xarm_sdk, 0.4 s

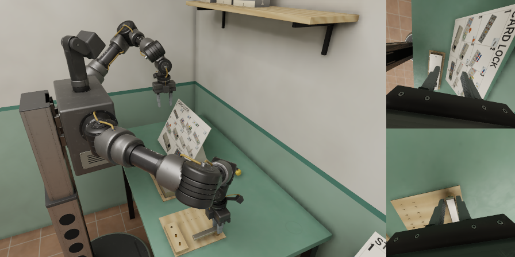R 404 -466 41, 5 0 -100, -7 -100 0, 27. L 448 141 326, 0 0 -100, 99 -11 0, 50. Base. Camera -23 -1053 874, 41 77 -48, 88 -47 1
right.set_servo_cartesian([403.7, -465.7, 41.4, -179.9, -2.7, -3.9])
right.set_gripper_position(206)
left.set_servo_cartesian([447.9, 141.1, 326.0, 179.9, -0.1, 83.5])
left.set_gripper_position(389)
base.move(0.0, 0.0, 0.0)

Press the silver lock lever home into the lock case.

right.set_servo_cartesian([403.9, -465.7, 45.2, -180.0, -2.7, -3.9])
right.set_gripper_position(0)
left.set_servo_cartesian([448.0, 141.1, 325.9, 179.9, -0.1, 83.5])
